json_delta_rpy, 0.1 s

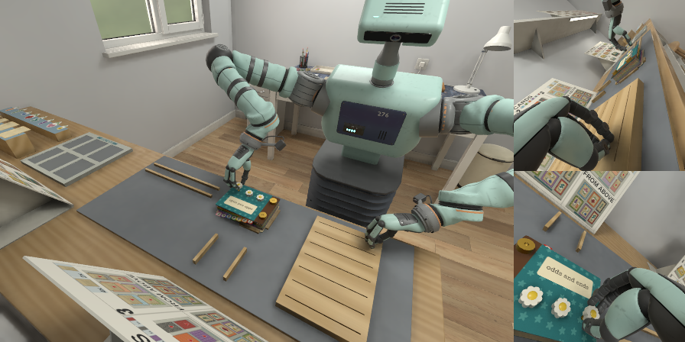R 480 -277 889, 1 1 -100, 92 -38 0, 14, tips 12 25 104, 21 51 105, 5 53 105. L 480 97 858, 24 -34 -91, -51 76 -41, 0, tips 12 -36 100, 20 -40 103, 3 -36 103. Base. Camera 957 35 1345, -72 -38 -58, -48 88 2

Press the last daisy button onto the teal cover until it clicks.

{"right": {"grip": 0.00}}
